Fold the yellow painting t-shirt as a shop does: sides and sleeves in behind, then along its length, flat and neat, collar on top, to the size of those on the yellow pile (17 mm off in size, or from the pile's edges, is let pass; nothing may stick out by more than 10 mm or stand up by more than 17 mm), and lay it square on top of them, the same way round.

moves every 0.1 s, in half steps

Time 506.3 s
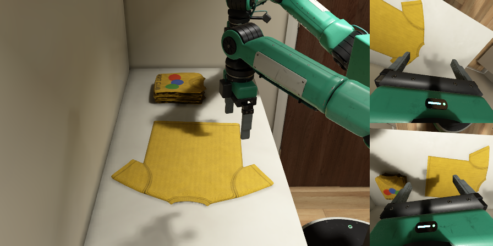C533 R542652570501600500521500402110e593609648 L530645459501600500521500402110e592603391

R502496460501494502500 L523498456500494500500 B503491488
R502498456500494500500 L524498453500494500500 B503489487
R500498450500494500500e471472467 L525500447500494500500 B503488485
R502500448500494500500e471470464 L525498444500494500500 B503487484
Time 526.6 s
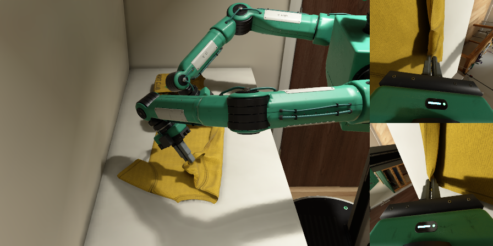C533 R528713570567574495426567505004e553635633 L503708501558574466564433463004e538635461

R498504501501498490500 L494522502496504493500
R500504500 L497522499497504495500
R503504501499500498500 L500522500
L501512502
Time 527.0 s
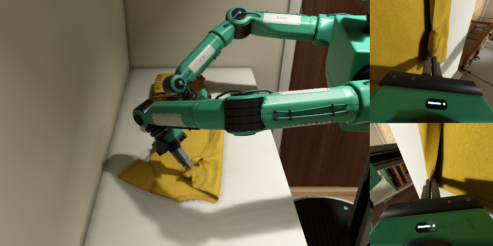C533 R528715570571571496429571505004e553638631 L502714501560571463560429463004e537640466

hold
hold
R501498502
hold
hold
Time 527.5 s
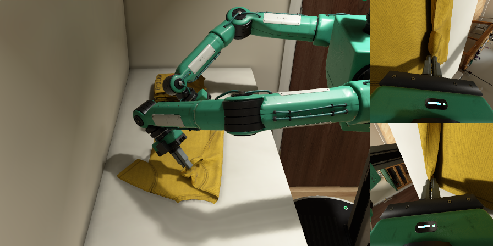C533 R528715570571571495429571505004e553638631 L502714501560571463560429463004e536640466

L503498498
hold
hold
hold
L508490502
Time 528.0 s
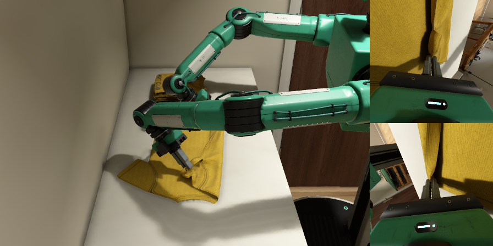C533 R528715570571571495429571505004e553638631 L502714500560571463560429463004e537640466

L514482500
L519478499
L521480498
R503498501 L521484498
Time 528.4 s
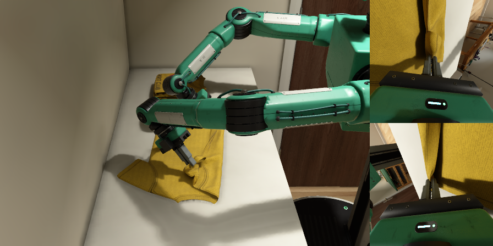C533 R528715570571571495429571505004e553638631 L505711500560571463561430463004e537637462

L520490501
L517496501
L514500500
L509504499
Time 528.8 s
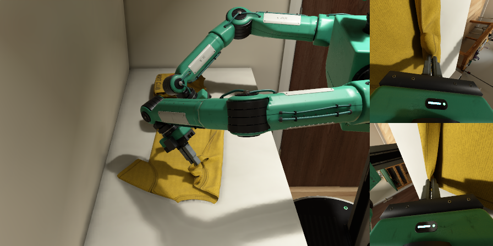C533 R528715570571571495429571505004e553638631 L508710500560571463561429463004e538636460

L503510501
L498512501
L497514502
L498510501
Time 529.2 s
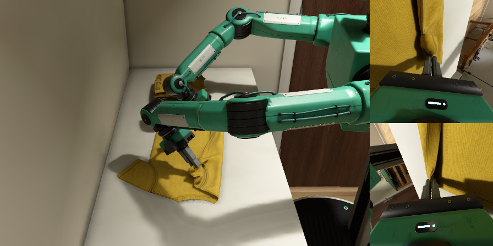C533 R528715570571571495429571505004e553638631 L508713500560571463560429463004e538638460

L498506501
hold
hold
hold
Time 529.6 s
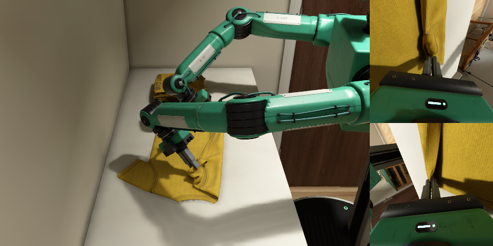C533 R528715570571571495429571505004e553638631 L508714500560571463560429463004e538639461

L503484501502494503500
L506468501504488507500
L512458499507484510500e510470469
Re499498491 L519454499508482512500
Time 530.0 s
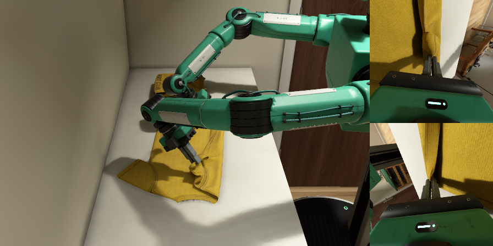C533 R528715570571571495429571505004e553638631 L508709500559574470566433466004e539634456

L528450498507480514500
L538452496507478517500
L547458495507474517500
L554464495508472519500
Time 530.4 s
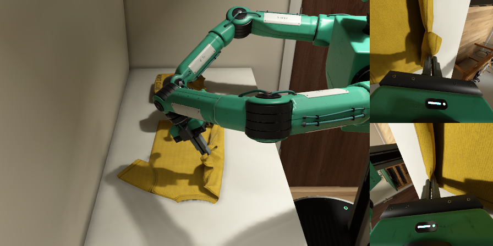C533 R528715570571571495429571505004e553637630 L517698499552584485581446477004e546627441

L559472494506472520500
L563482494504472521500
L562494495503472522500e547488437
L559504494501474523500e548488442
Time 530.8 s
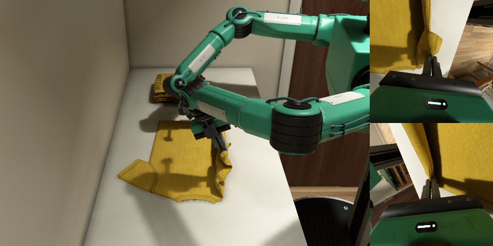C533 R528715570571571495429571505004e553637630 L530695498539592498592461493004e557623425

L553514496500476522500
L542520498501480519500
L529520497501488512500
L518518498500494507500
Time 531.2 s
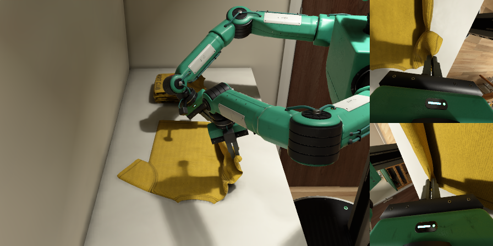C533 R528715570571571495429571505004e553637630 L538700497528596502596472505004e565623416

hold
L503502501
hold
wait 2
L504498502500498500500
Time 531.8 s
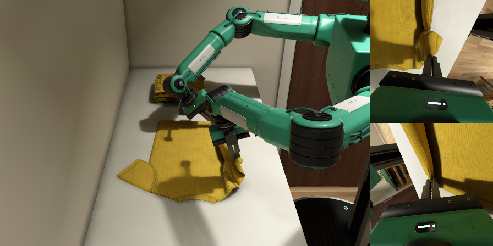C533 R528715570571571495429571505004e553637630 L538701497527596502596473505004e565624416

hold
hold
L489496502499504496500
L478496503499508491500
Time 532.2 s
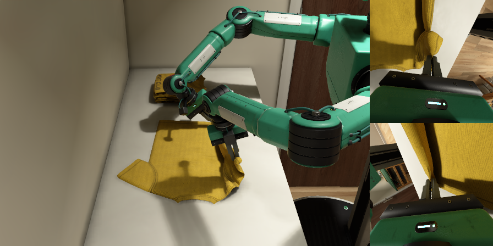C533 R528715570570571495429571505004e553637630 L537701497530595502595470504004e565624416

L469496504499512488500
L465494505499516484500
L459498503498520482500
L457504505498524479500e454504557
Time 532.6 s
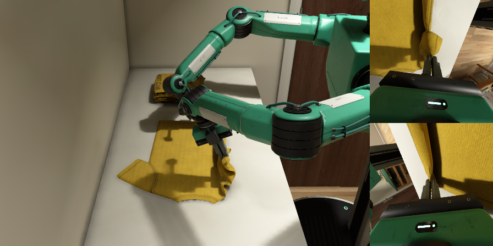C533 R528715570571571495429571505004e553637630 L528701497542591496591458492004e558625424

L457508505497526478500
L457514505494526477500
L459520503494528480500
L462522504495528482500
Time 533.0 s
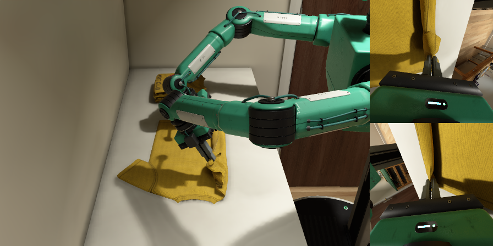C533 R528715570571571495429571505004e553637630 L518705498554582484579443476004e548628438

L467522505494526484500
L473524503493524486500
L478524503493522486500
L481522503494518487500
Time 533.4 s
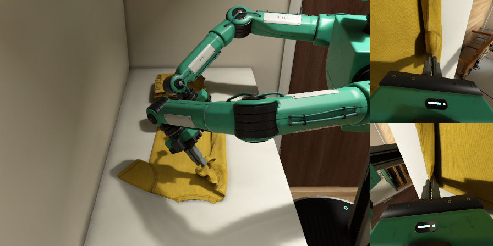C533 R528715570571571495429571505004e553637630 L512710498560575470567433467004e541634451

L485520503494514492500
L491518501497512495500
L496512501498508497500
L496506501498506497500
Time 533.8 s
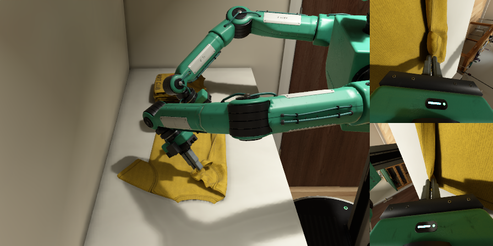C533 R528715570571571495429571505004e553637630 L510714499560571464561430463004e539637457

hold
hold
hold
R501496502 L498498501
R498496501 L494498502
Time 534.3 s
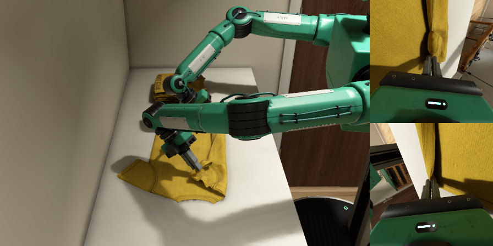C533 R528715570571571495429571505004e553637630 L509714498560571463560429463004e538638459

L494498502
R498498501 L494498502
R497498502 L494498502
L497498502
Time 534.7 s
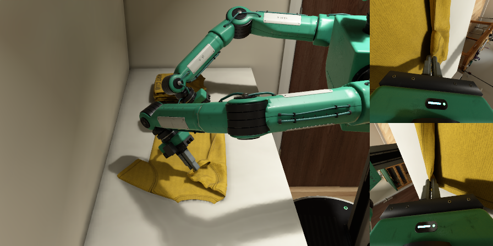C533 R527714570571571495429571505004e553637630 L507714499560571463560429463004e538638460

L498498501
R501498502
hold
hold
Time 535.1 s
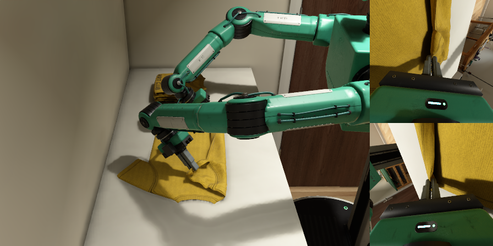C533 R526714570571571495429571505004e553637630 L507714499560571463560429463004e538639461

hold
R503498501500500500529 L503494501500500500528
R503496501
R502494499 L503494501
R500494500 L501496502
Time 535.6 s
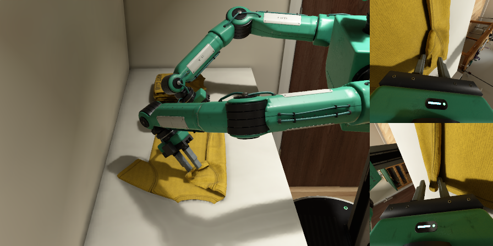C533 R526714570571571495429571505033e553637629 L507714499560571463560429463032e538638460

R497496502 L498496504
R494498502 L494496506
R491498501 L493498507
R488498503 L491498508
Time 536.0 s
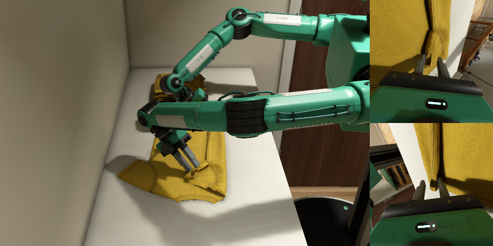C533 R525714570571571495430571505033e552637628 L505713500560571463560429463032e537639462

R483498504 L486496512
R481498503 L484494513
R478496503 L482494512
R475494502 L480494513
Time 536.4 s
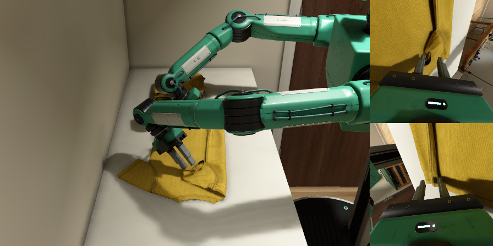C533 R520713571571571495430571505033e552639625 L501713502561571463560429463032e536640467

R475488502 L478490514
R477484501 L480486516
R478478503 L483476514e493496541
R481474503 L484472513e497488538
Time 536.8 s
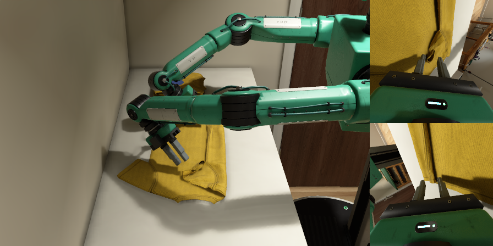C533 R515711571571571495430571505033e551640620 L497711505561571463560429463032e535640474

R489480502 L491478508
L499490503
R503496501
hold
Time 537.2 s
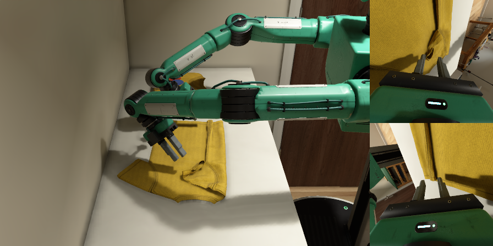C533 R512708571571571496429571505033e551640619 L495708506560571463560429463032e535638476

hold
hold
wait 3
R504492499502506503518 L507492500498494504508
R508486497506514506500 L512486499498488508500
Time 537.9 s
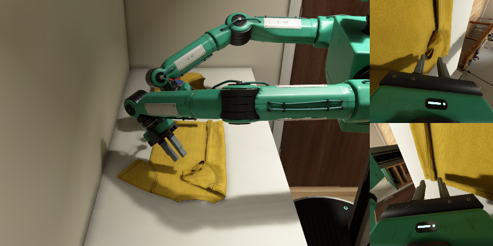C533 R512708571570571495429570506038e551639620 L495707506560571464562430465037e535637475

R512486497506516506500 L512486499499486510500
R513490494506516506500 L511490498499484510500
R511492495507520507500 L512494497498482511500
R511494495510522508500 L512496497498480511500
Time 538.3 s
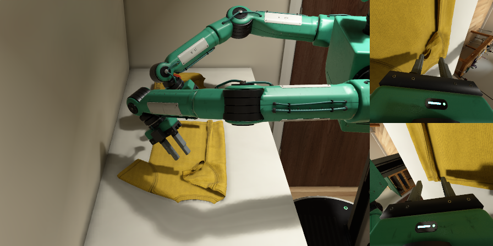C533 R514705570566575490428566520051e552634626 L497706505559575470571435473040e536634468

R511496495511522509500e505478518 L515494497496478512500
R512496492509524511500e504474517 L515494497497478514500
R513498494509526511500 L515496497498476516500
R514498496511526509500 L514500496498476516500
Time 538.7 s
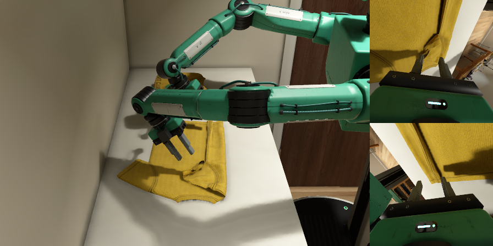C533 R516705568558580485428559538051e554628632 L500705505555581478580442487040e539630460

R513498494512528511500 L514498496498474516500
R513498494513530513500 L515498497497472517500
R516500494512530511500 L517500496497472517500
R513500494512530511500 L516500494497472517500
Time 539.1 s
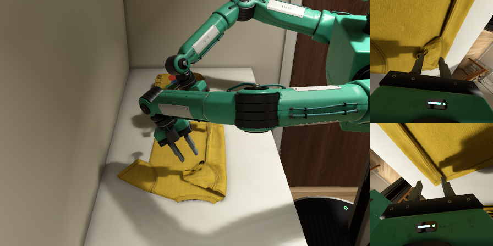C533 R519705567547586481435548558051e556621637 L503705504548587487588452506040e542627451

R513500494515530512500 L516500494498472518500
R513500494515530512500 L516500494498472518500
R516500494513530513500e511460498 L514500493498472518500e518484469
R514502496513532513500 L516500494497470517500
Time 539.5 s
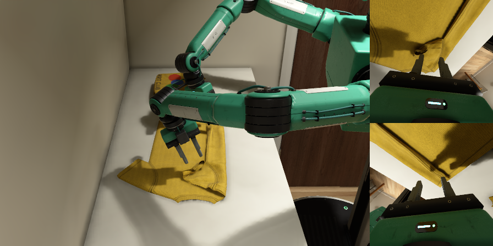C533 R521706565535592482446536577051e559612638 L506706502538592494590465526040e547624442

R512500497513532513500e509474499 L516500494497470517500
R512500497513530513500e508484504 L514500493497472517500
R512500497512530511500e508478497 L513500494497472517500
R513500498512528511500e506482494 L513500494497474517500
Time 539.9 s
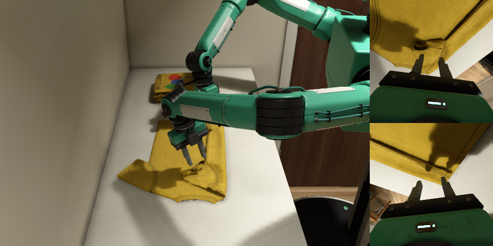C533 R523706564523596484461525589051e561606638 L508706501528596499586475544040e551621434

R513502498512528511500e504486495 L513500494497474517500
R512502497512528511500e502486489 L513500494497474517500
R511500498512526511500e503484486 L513502494498476516500
R511500498511524509500e501490487 L511500495497478514500
